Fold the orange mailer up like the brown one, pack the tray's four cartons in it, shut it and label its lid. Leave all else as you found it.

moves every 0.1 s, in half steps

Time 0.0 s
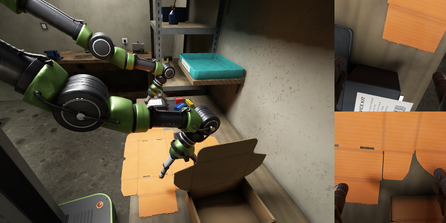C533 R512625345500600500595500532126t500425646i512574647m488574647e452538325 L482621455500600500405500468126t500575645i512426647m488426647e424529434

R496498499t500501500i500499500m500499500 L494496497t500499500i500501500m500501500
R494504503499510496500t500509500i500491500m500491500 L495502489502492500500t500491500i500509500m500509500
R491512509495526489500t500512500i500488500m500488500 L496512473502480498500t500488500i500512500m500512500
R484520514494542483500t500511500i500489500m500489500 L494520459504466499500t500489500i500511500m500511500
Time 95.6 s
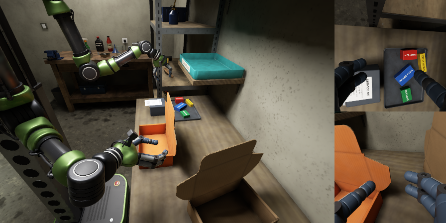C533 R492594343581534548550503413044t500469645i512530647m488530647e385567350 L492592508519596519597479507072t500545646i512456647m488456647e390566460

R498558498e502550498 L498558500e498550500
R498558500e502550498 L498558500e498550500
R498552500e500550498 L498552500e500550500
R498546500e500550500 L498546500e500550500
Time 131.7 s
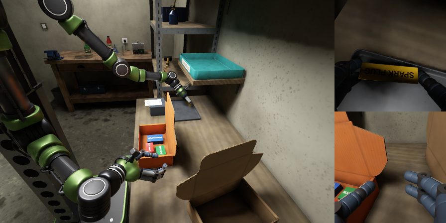C533 R492611342581534548550503413044t500469645i512530647m488530647e385585350 L541639505555581520535500406080t500547645i512450647m488450647e429566477

Li500508500
L498488500
L498468500
L496444499
L490428499
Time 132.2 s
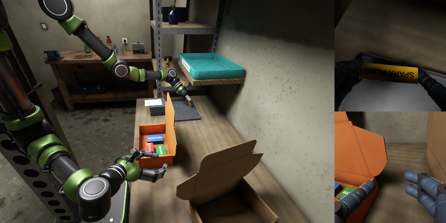C533 R492611343581534548550503413044t500469645i512530647m488530647e385585350 L541635505555581520535500406080t500547645i512450647m488450647e427568476

L477426491
L457436478500502500500
L433450458502504500500
L412460435502506500500
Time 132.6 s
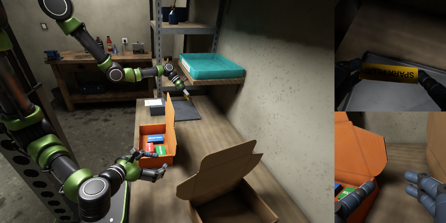C533 R492611343581534548550503413044t500469645i512530647m488530647e385585350 L535623501555581520534500406080t500547645i512450647m488450647e418574472

L394468417502506500500
L383470401502508500500
L378470392502508500500
L381470386500510500500
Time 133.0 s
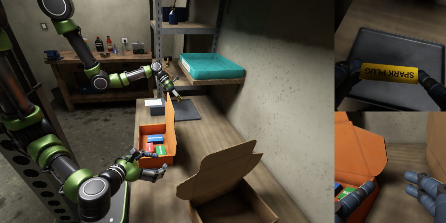C533 R492611342581534548550503413044t500469645i512530647m488530647e385585350 L515617485556581519530502404080t500547645i512450647m488450647e398583462

L387472383500510500500
L396476378500510502500
L403480371500510502500
L408486366500508502500
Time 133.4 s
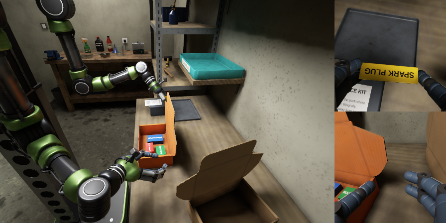C533 R492611342581534548550503413044t500469645i512530647m488530647e385585350 L496613463556581516524502403080t500547645i512450647m488450647e377585455

L416492361500508502500
L425498358497508504500
L445502361497510504500
L472506367497508504500
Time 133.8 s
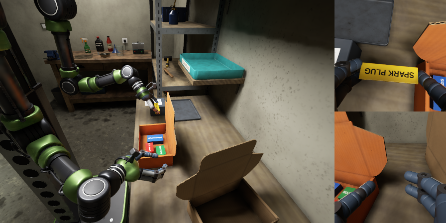C533 R492611342581534548550503413044t500469645i512530647m488530647e385585350 L482612438555582513519503402080t500547645i512450647m488450647e364584456

L494510366497508504500
L503514359497506504500
L497516346495506503500
L485514334
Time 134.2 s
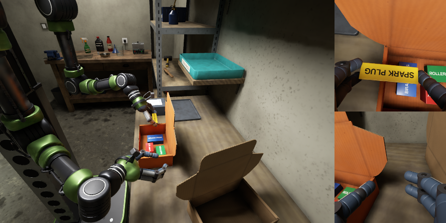C533 R492611342581534548550503413044t500469645i512530647m488530647e385585350 L482615413554584510516502401080t500547645i512450647m488450647e371585457

L474514341495504503500
L470514365495504503500
L475522406
L485534451
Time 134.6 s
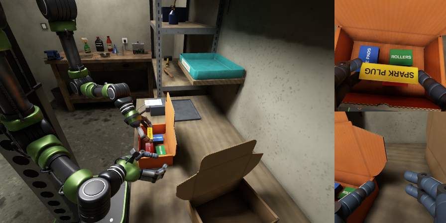C533 R492611342581534548550503413044t500469645i512530647m488530647e385585350 L478618387553585508514501401080t500547645i512450647m488450647e379585453

L494552485
L498568500
L497564504
L498538502
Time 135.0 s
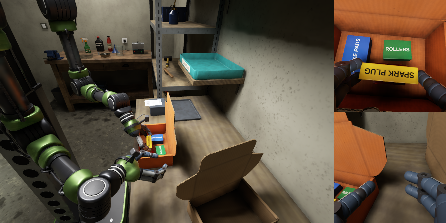C533 R492611342581534548550503413044t500469645i512530647m488530647e385585350 L477629385552585507514500401080t500547645i512450647m488450647e379585453

L498514502
hold
hold
Lt500496500i500504500m500504500
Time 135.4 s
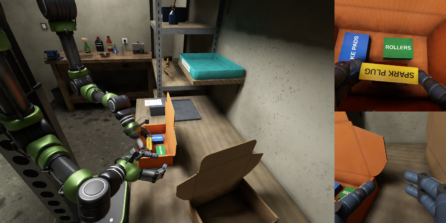C533 R492611342581534548550503413044t500469645i512530647m488530647e385585350 L477630385553585507514500401080t500547645i512450647m488450647e378585453

Lt500499500i500500501m500500501
Lt500502500i500498500m500498500
Lt500503500i500497500m500497500
Lt500504500i500497500m500496500
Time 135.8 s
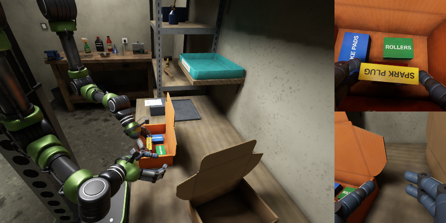C533 R492611342581534548550503413044t500469645i512530647m488530647e385585350 L477631385552585507514500401085t500550645i512448647m488448647e378585453

Lt500508500i500494500m500494500
Li500497500m500497500
Lt500504500
hold
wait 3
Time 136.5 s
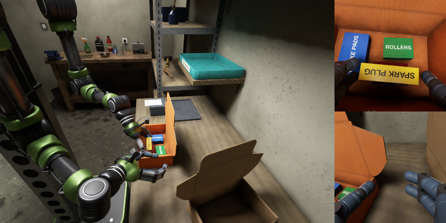C533 R492611342581534548550503413044t500469645i512530647m488530647e385585350 L477631385552585507514500401095t500557645i512445647m488444647e378585453

L498486500
L498462500
L498436500500502498500
L500416502500506498500
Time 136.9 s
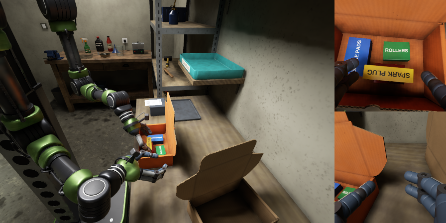C533 R492611342581534548550503413044t500469645i512530647m488530647e385585350 L477623385553585507513500401095t500557645i512445647m488444647e379585453

L502422502497524492500
L506446501495552479500
L508470499489568464500
L508480499482568453500
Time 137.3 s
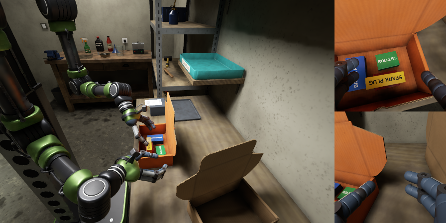C533 R492611342581534548550503413044t500469645i512530647m488530647e385585350 L479614384563576485482496402095t500557645i512445647m488444647e376585455

L510480497473556444500
L510482497471542435500
L508486499473526444500
L504492501483512463500
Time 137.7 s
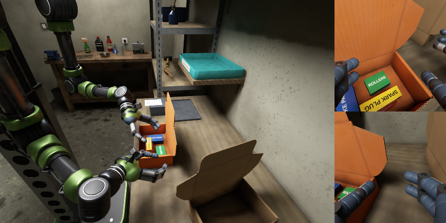C533 R492611342581534548550503413044t500469645i512530647m488530647e385585350 L481611383578547458457492410095t500557645i512445647m488444647e368585459

hold
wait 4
L498498502
L496498501
hold
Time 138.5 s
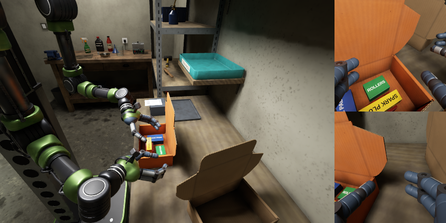C533 R492611342581534548550503413044t500469645i512530647m488530647e385585350 L481610383579543457455492411095t500557645i512445647m488444647e366585459

L496498501
hold
hold
B499500500
B492497500
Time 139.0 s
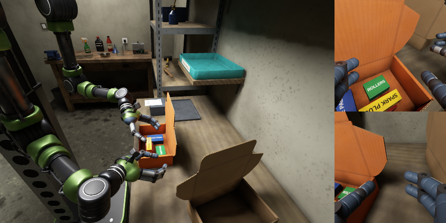C533 R492611342581534548550503413044t500469645i512530647m488530647e385585350 L481610383579543457455492411095t500557645i512445647m488444647e366584459

B479492500
B465487501
B454484501
B449482501
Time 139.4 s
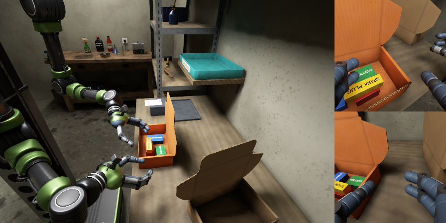C533 R476611335581534548550503413044t500469645i512530647m488530647e372585344 L465610376579543457455492411095t500557645i512445647m488444647e352584453

B449482500
B454484500
B464487500
B478492501
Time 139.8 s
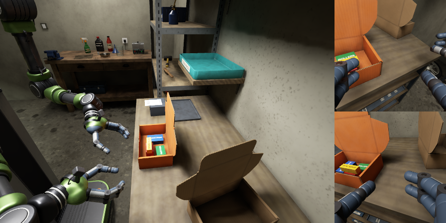C533 R458610325581533548550503414044t500469645i512530647m488530647e353585333 L446610366580543457456493411095t500557645i512445647m488444647e334585443

hold
hold
hold
hold
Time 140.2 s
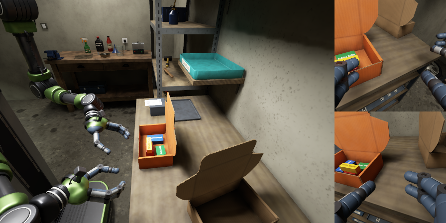C533 R459611326581534548550503414044t500469645i512530647m488530647e352585332 L448611367579543457456492411095t500557645i512445647m488444647e332585442

hold
hold
hold
hold
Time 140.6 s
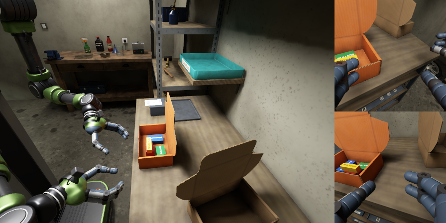C533 R458610325581534548550503414044t500469645i512530647m488530647e351585332 L447610366579543457456492411095t500557645i512445647m488444647e332584442

hold
hold
hold
hold
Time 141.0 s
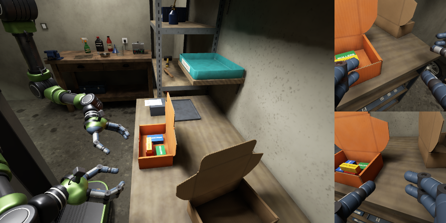C533 R459611326581534548550503414044t500469645i512530647m488530647e352585332 L447610367579543457456492411095t500557645i512445647m488444647e332585442

R517478525499514522500t500495500i500505500m500505500 L506500501t500494501i500504500m500504500
R535458551498528546500t500488500i500512500m500512500 L516504502t500487501i500511500m500511500
R549442571502538557500t500489500 L523506505t500488500i500511500
R552438576506544555500 L525506506t500497500i500510500m500510500
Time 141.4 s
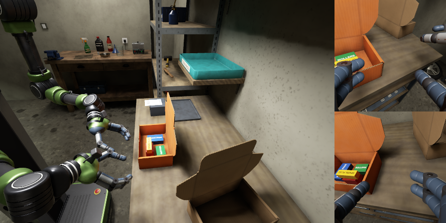C533 R465605334576555535533514407064t500459646i512540647m488540647e349585332 L450611367579543457456492411075t500545646i512454647m488453647e334585441

R552438574513546550500 L525506506t500498500i500502500m500502500
R552438574518548545500 L526506504t500498500i500502500m500502500
R553440572525548540500 L524508503
R552438574530548534500 L524506503t500495499i500504499m500504499
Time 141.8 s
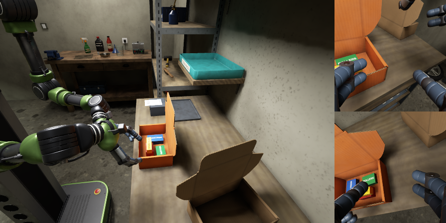C533 R475595346566572521498529404067t500457645i512541647m488542647e355585328 L455613367579543457456492411070t500544646i512457647m488456647e338585439

R552440574536546529500 L523506505t500499500i500501500m500501500
R550440574543544526500 L525506506t500495500i500504500m500504500
R551442570551540523500 L526506504t500501500i500499500m500501500
R551444568558536520500 L526506504
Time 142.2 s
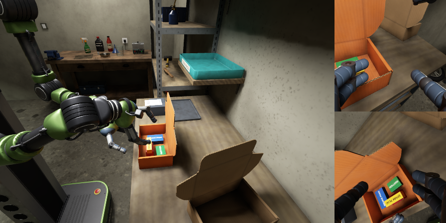C533 R484584359559577524467550420067t500457645i512541647m488542647e365585328 L460614368579543457456492411065t500541646i512459647m488459647e342585437

R551446568562530517500 L524506503i500499500m500499500
R546448563563524513500 L524506503
R530464545545516508500
R513482520524508503500
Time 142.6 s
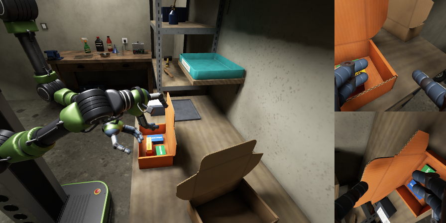C533 R492577369557571541453569445067t500457645i512541647m488542647e373584329 L464615369579543457456492411067t500543645i512458647m488458647e346585436

hold
L498498502
hold
hold
hold
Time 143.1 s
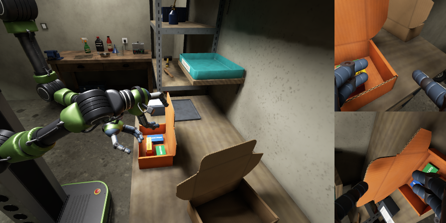C533 R492576370557570542453570447067t500457645i512541647m488542647e373584329 L464615369579543457456492411068t500543645i512458647m488458647e346585436

L500500500
hold
hold
hold
R522500505 L498506500
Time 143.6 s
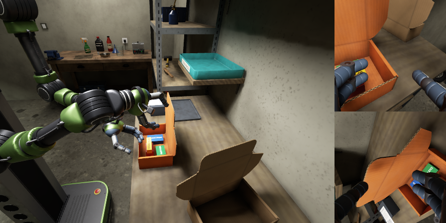C533 R492576370558570542453570447067t500457645i512541647m488542647e373584329 L464615369579543457456492411068t500543645i512458647m488458647e346585436

R545504508500502502500 L498516498
R559514508 L498522498
R555524508 L498524500
R540540506 L498528500
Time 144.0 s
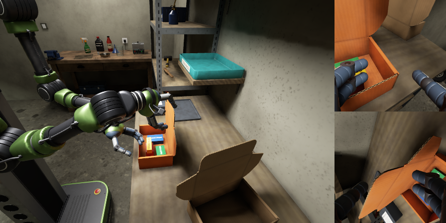C533 R501579371557571541452570447067t500457645i512541647m488542647e381583330 L465619369579543457456492411068t500543645i512458647m488458647e347585436

R524548503 L496530499
R508544501500498498500 L496526499
R498534500501492496500 L496520501
R486522500502468486500 L498512502
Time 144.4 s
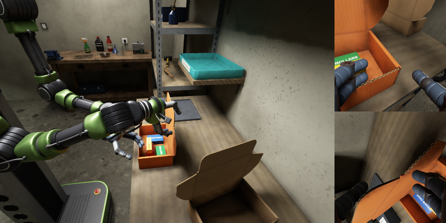C533 R504587371557570542453570446067t500457645i512541647m488542647e381582330 L464623368580543457456492411068t500543645i512458647m488458647e347585436

R476512499503442476500
R474504496501434462500
R480504497501440452500
R488508500493454449500
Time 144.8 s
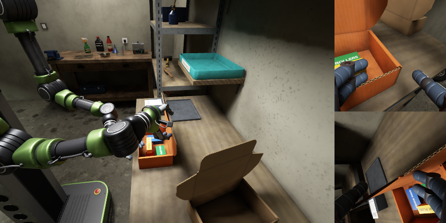C533 R500589371551560562488576436069t500456645i512543646m488542647e384582327 L465624368580543457456493411068t500543645i512458647m488458647e348585436

R493512505485464449500i500499500
R497516506472474456500
R495518503463480464500t500501500
R496518501457486474500i500499500
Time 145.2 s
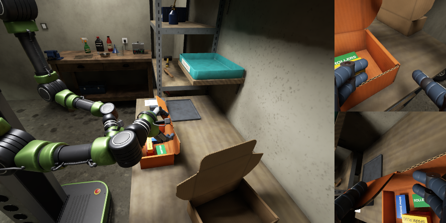C533 R499591372555554564519566427069t500455645i512542646m488542647e386581327 L465624368580543457455494411068t500543645i512458647m488458647e348585436

R496518501452492481500
R495508503432498480500t500503501
R497494504409502471500 L496504501498498502500m500501500
R504482499401488468500t500504501i500500501
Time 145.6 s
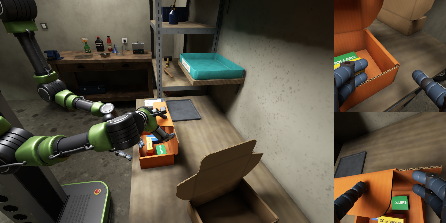C533 R499592371562566543529532410069t500455646i512541646m488542647e386581329 L465624368580543457455494411068t500543645i512458647m488457647e348585436

R513478494407464473500t500504500 L495502503
R526484487431440488500 L494488503
R535496483455426506500t500506500 L494470503
R531508478489434519500 L497438524505500507500
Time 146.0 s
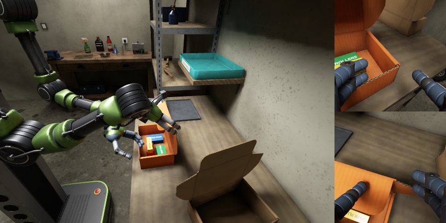C533 R502589370559575531558488419069t500456646i512541647m488542647e400576331 L464622369579543457456493411067t500543645i512458647m488458647e347585436

R521514479516456527500t500505500 L506412555512502512500
R509518481537480527500 L520392602526502520500
R502520486545496524500 L535386642535504527500
R497520490542508518500 L552386677542504534500
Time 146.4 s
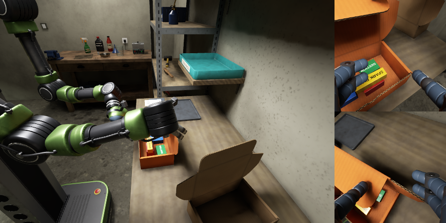C533 R505591368539574555573512433066t500458646i512541647m488542647e411569327 L467605384573556462454499411067t500543645i512458647m488458647e349585436

R495518491535516513500 L570394694545504539500
R497514495521514507500 L591412670540502534500
L607430630529500524500
R498504500t500502499i500501499 L612450578516500512500
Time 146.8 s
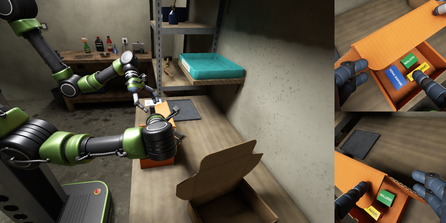C533 R505593367539566565567528431067t500458646i512541647m488543647e409570324 L482590414560577476451510413067t500543645i512458647m488458647e377579439

L605468541505500505500
Rm500499500 L578496521483504508500
Rt500502500 L546524517460508513500
L518538515442500510500
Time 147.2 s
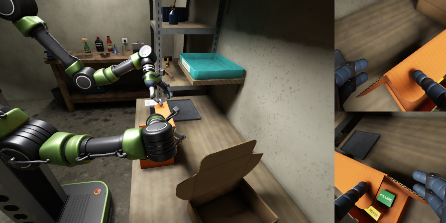C533 R504593367539566565567528431068t500457645i512542646m488542647e408571324 L497588419554578468449501414067t500543645i512458647m488458647e394570443

L500540514437488505500
Rm500499499 L493528509453484502500
R498502500498502500500 L494516503476488501500
Rt500501501 L496506499t500498500
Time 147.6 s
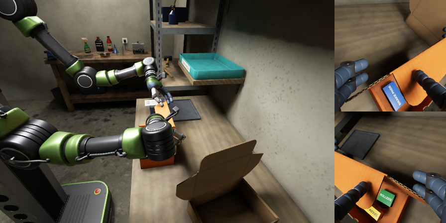C533 R504593367539566564567527431067t500458645i512542646m488542646e408571324 L497593421555567450455473415069t500545645i512458647m488458647e390572447

Rm500499500
Rt500500501m500499500 Lt500497500
hold
hold
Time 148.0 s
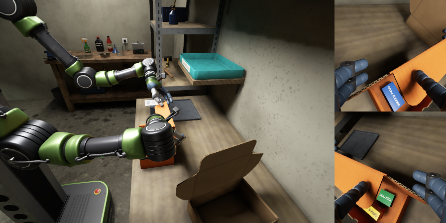C533 R504593367539566564567527431067t500458646i512542646m488542646e408571324 L497593421555566449455472415069t500544645i512458647m488458647e390572447

R497500506498508500500 L492502503502490498500t500497500
R496500512498518500500 L485502506502474498500
R490500517496532501500m500499501 L478502501504458501500t500496501
R481500522494542501500m500499501 L475500488506448503500
